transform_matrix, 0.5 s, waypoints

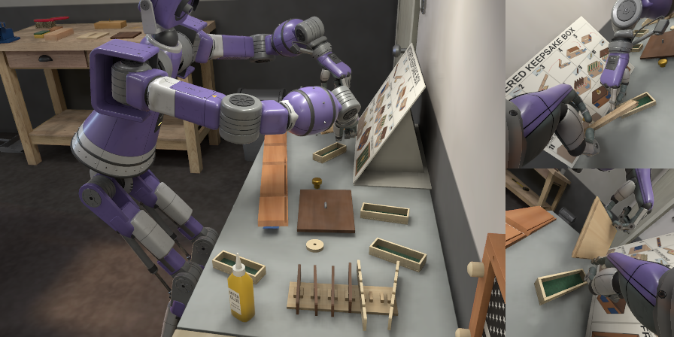R 595 33 896, 9 13 -99, 2 99 13, 0, tips 32 78 95, 31 125 114, 6 40 64, -10 37 59. L 559 162 998, 0 0 -100, -88 47 0, 7, tips 16 -25 105, 20 -50 106, 7 -44 69, -10 -41 62. Base. Camera 633 -1273 1507, -21 86 -46, 98 21 -6
right matrix: -0.996 0.017 0.087 0.595 0.029 0.991 0.129 0.033 -0.084 0.131 -0.988 0.896; gripper: 0.000; thumb: 0.032 0.078 0.095; index: 0.031 0.125 0.114; middle: 0.006 0.040 0.064; ring: -0.010 0.037 0.059
left matrix: -0.472 -0.881 0.004 0.559 -0.881 0.472 -0.001 0.162 -0.001 -0.004 -1.000 0.998; gripper: 0.007; thumb: 0.016 -0.025 0.105; index: 0.020 -0.050 0.106; middle: 0.007 -0.044 0.069; ring: -0.010 -0.041 0.062
base: 0.000 0.000 0.000

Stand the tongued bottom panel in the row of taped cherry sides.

right matrix: -0.996 0.015 0.088 0.595 0.027 0.990 0.142 0.035 -0.085 0.144 -0.986 0.898; thumb: 0.033 0.078 0.095; index: 0.030 0.121 0.116; middle: 0.006 0.039 0.065
left matrix: -0.474 -0.881 0.002 0.558 -0.881 0.474 -0.001 0.162 0.000 -0.002 -1.000 0.997; gripper: 0.002; thumb: 0.017 -0.029 0.105; index: 0.020 -0.046 0.105; middle: 0.007 -0.044 0.070; ring: -0.010 -0.041 0.061
